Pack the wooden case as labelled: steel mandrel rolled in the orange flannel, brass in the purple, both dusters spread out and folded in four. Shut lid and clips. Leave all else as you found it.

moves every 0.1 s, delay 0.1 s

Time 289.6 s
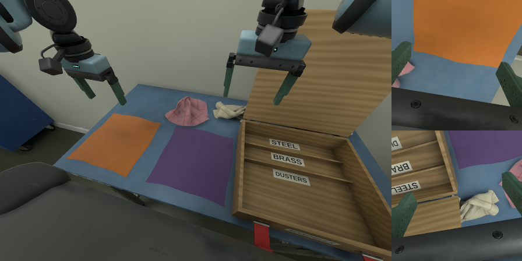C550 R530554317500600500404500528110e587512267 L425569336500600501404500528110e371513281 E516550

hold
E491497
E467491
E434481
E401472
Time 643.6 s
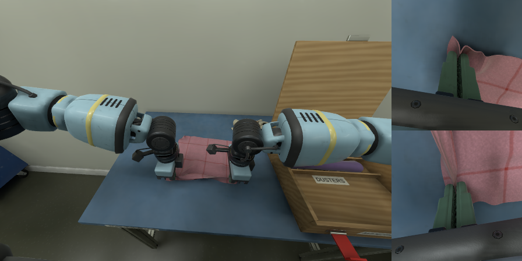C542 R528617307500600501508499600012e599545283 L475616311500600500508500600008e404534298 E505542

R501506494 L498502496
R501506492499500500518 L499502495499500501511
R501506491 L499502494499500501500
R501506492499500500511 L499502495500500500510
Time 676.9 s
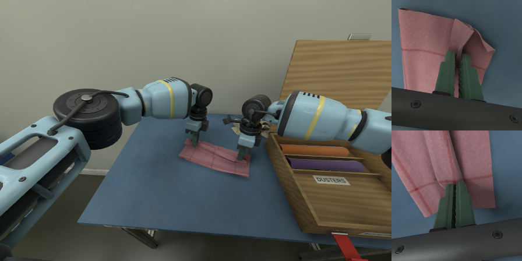C542 R540612327494599485540517590001e597547283 L495611347493599485539517590007e444545303 E505542

R495496490 L498496496
R495499489 L498499495
R496502490 L498502495
R497505493 L498505497
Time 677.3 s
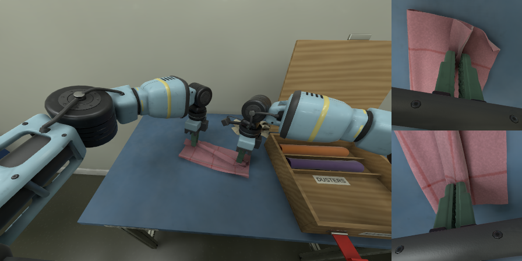C542 R538611323494599485540517590001e599546283 L495610345493599485539517590007e442544304 E505542

R498506496 L499506498e499499500
R500506499 L500506499
R501505501 L501504500
L500504500
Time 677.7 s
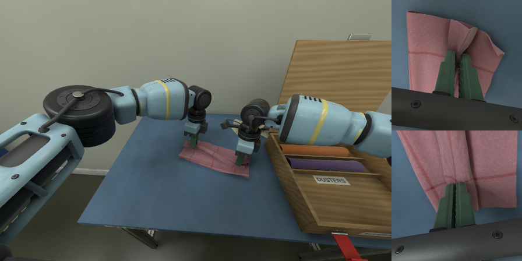C542 R537614322493599485540517590001e599548282 L494612344493599485539517590007e441544304 E505542

hold
R500501500
hold
R500500500 L500499500
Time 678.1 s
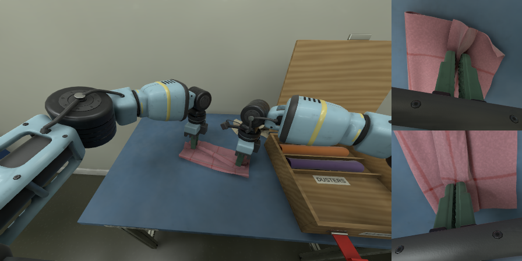C542 R537614322493599485540517590001e599548282 L494613344493599485539517590007e441544304 E505542

R500497500 L500497499
R500494500501500500500 L499494496501500499500
R500490499502500499500 L498491493502500498500
R499487497502500499500 L497488491503500498500
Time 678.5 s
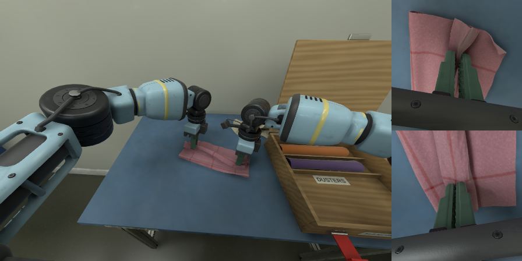C542 R537612322494599486540516590001e599547282 L494611343494599486539516591007e439543304 E505542

R499485496503500499500 L497487490503500499500
R500485495503500499500e505487496 L496486489503500499500
R499484493503500498500 L496485488503500499500
R497484491503500498500e501494499 L496485488503500498500e484484497
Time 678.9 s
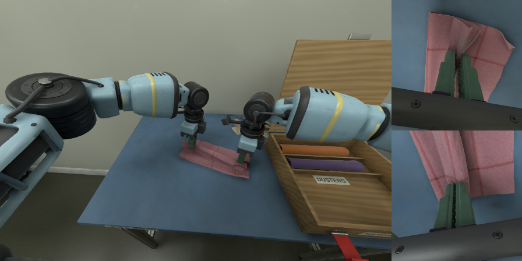C542 R537606320496599490540511591001e601543281 L492605338496599491539510591007e432538304 E505542

R496485489503500499500e503491497 L495485488503500498500
R495486487502500499500e502488497 L494486488502500499500
R493486486503500499500e500487498 L495487488502501499500
R492490485503500499500 L494491487503500499500
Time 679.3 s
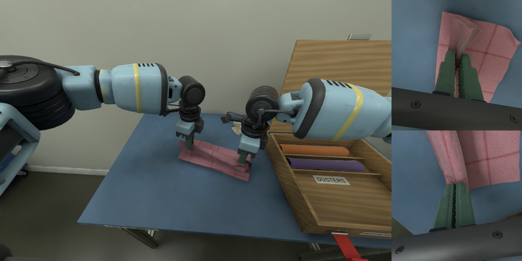C542 R534599314498600496540505591001e602537280 L490598333498600495540505591007e423530302 E505542

R493493484502500499500 L493494486503500499500
R493494484502500499500 L494494485502500499500
R493497484 L494497485501500499500
R493498486501500499500 L494497486501500499500
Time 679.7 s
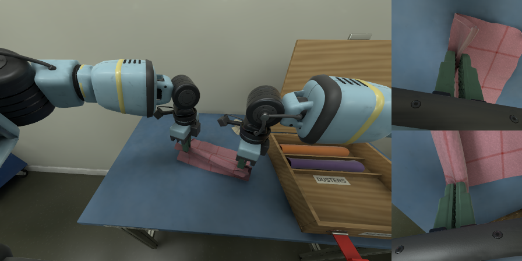C542 R532596307499600499540501592001e602534279 L487596326500600499540501592007e417527300 E505542

R494499489 L495499489
R496499492501500500500 L497500492500500500500
R498500495 L499500496
hold
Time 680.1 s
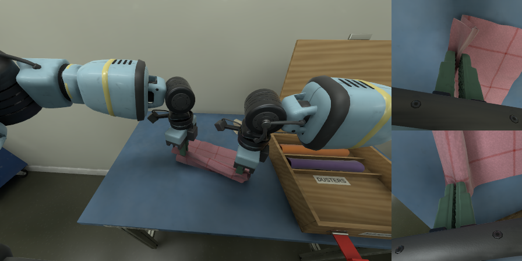C542 R530596303500600500540500592001e602534279 L486596322500600500540500592007e414526299 E505542

hold
hold
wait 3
R502500503 L501501502
R503501506499500500500 L502501506
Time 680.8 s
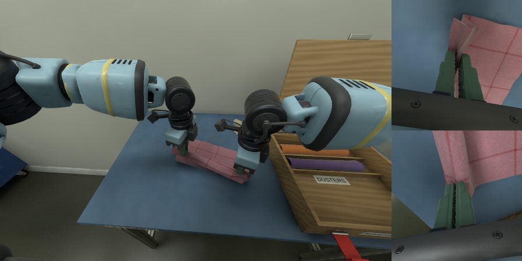C542 R530596303500600500540500592001e602534279 L486596323500600500540500592007e414526299 E505542

R505502510 L504502510499500501500
R506503513498500501500 L505503512498500501500
R507504515497500501500 L506504514497500501500
R507506516497500501500 L507505515497501501500
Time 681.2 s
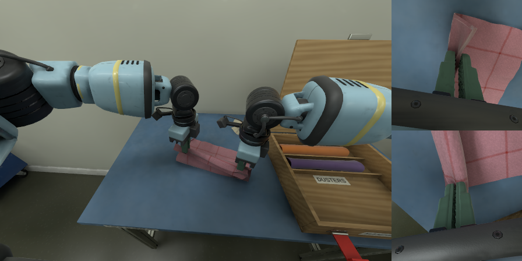C542 R532597308499600497540503591001e602535279 L487597327499600498540503592007e417528300 E505542

R507507516498500501500 L507507515498500501500
R507508516497500502500 L506508515498500501500e517507504
R506509515497500502500 L506509514497500502500e518507503
R506511514497500501500 L506510513497500502500e518509503
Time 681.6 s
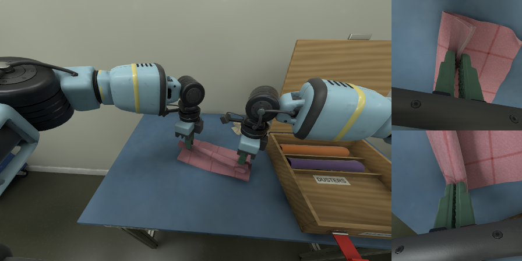C542 R535600315497600493540508591001e602538280 L490600334497600493540507591007e424531302 E505542

R506513513497500501500e498506502 L505512512497500501500e517511503
R506514512497500501500 L504513511497500501500
R505515511497500502500 L504514511497500501500
R504517509497500502500 L504516509497500502500
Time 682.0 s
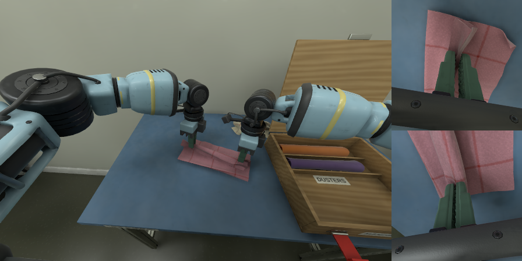C542 R538606321494599487540514591001e600543281 L493606339495599487539514591007e433538304 E505542

R503515507498500501500 L503515507498500502500
R502514505498500500500 L502514505498500501500
R501511503 L501511503
R501509501 L501508501
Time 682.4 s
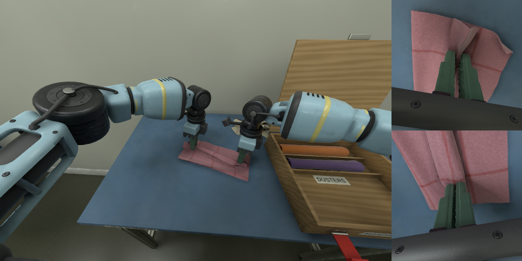C542 R538612323494599484540517590001e599546282 L494612342493598484539517590007e438543304 E505542

R501505500
L500502500
hold
hold
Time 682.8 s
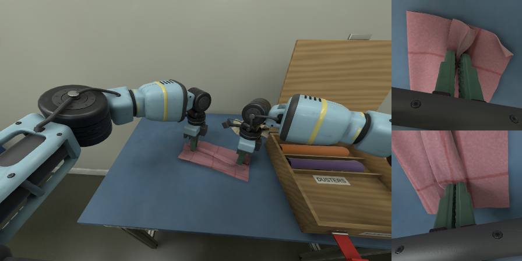C542 R539614323494599484540517590001e599547282 L494613342493599484539517590007e439544304 E505542

hold
R500500500500500500512 L500499500500500500507
hold
R500499500
hold
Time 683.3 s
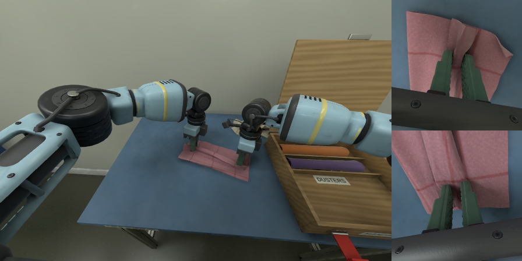C542 R539614323494599484540517590013e599547282 L494613342493599484539517590014e438544304 E505542

R500499501500500500506 L500500500500500500506
L501499501
R500498501 L501498501
R501493502 L501493501
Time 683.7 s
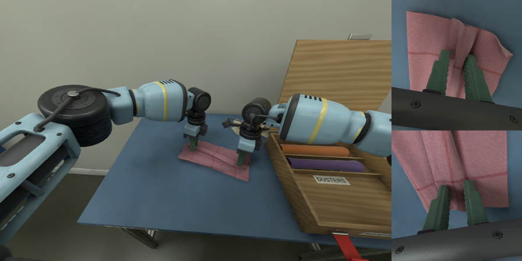C542 R539613324494599484540517590019e599547282 L494612342493599484539517590020e439544304 E505542

R501489502 L500489501
R500492500 L500492501
hold
hold
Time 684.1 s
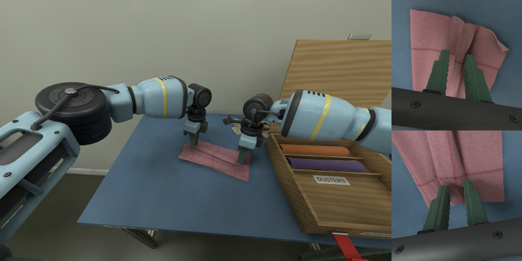C542 R539610324494599485540517590019e599546282 L494609343493599484539517590020e439542304 E505542

hold
R500495501501500500500 L500495500502500499500
R500490501503500499500 L501490501503500498500
R501487501505500498500 L501487502505500498500e493486499
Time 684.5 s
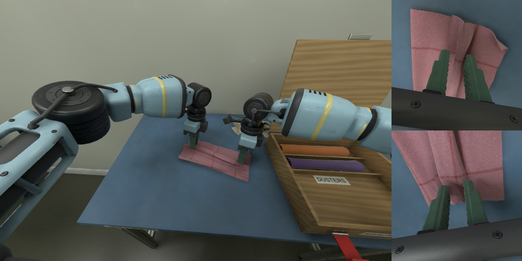C542 R539609324494599486540516590019e599545282 L494608343494599486539515591020e438542304 E505542

R500488500507500497495 L500488500507500498495
R497493494508500496500 L500492492508500497500
R493499486509500496494 L500498482509500496497
R491503482509500496500 L499501477509500496500
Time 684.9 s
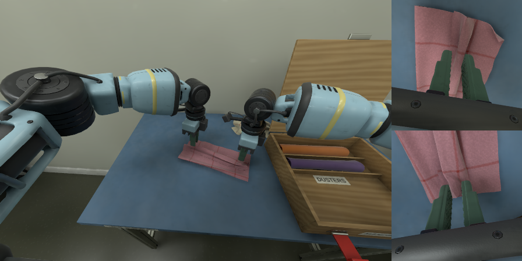C542 R538605322499600496540504591011e600541281 L495604340498600497540504592012e432536303 E505542

R491504481508500497500e502494498 L498502477507500496500
R493508486505500498500e499496500 L498506483505500497500
R496511491502500499500 L498510490
R497511495501500499500 L498511496501500499500
